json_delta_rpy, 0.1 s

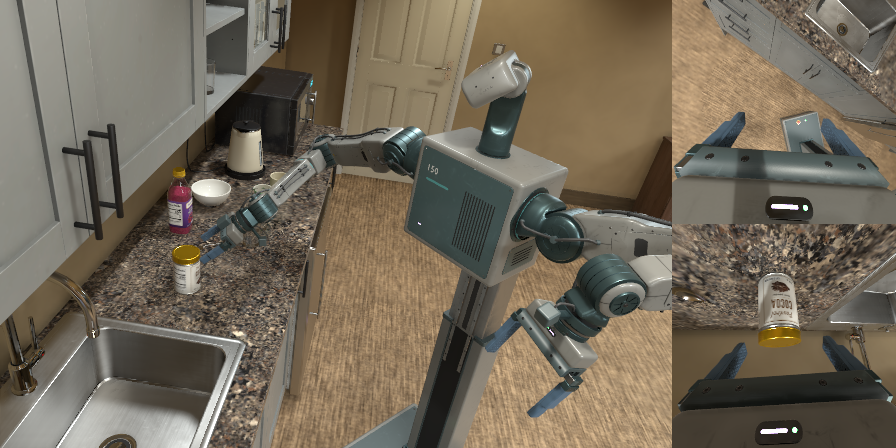R 503 -558 150, 69 -36 -64, 47 88 1, 110. L 443 385 435, 29 -26 -92, -30 -94 17, 110. Camera 1091 632 1028, -58 -64 -50, -78 62 11

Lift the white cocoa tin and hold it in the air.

{}
